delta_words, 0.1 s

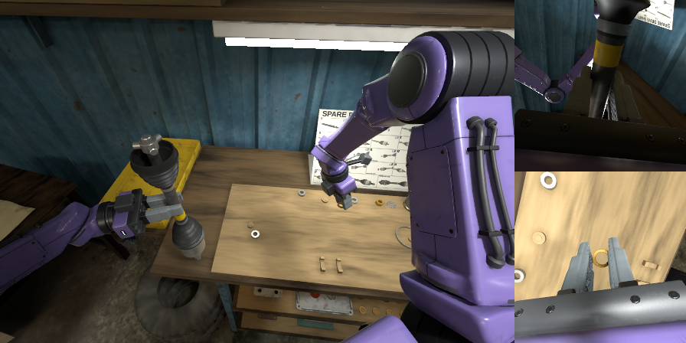R 269 569 438, 40 92 -5, 37 -21 -90, 23. L -184 424 319, 97 -1 25, -25 -1 97, 25. Base. Head -23 45. Camera 713, 0 71 71, 100 0 0

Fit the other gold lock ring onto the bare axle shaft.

R left 73 up 35 near 16 tipnear 8 ccw 17 tipleft 5 close 22 L up 1 tipaway 0 close 10 B500500500 E500500
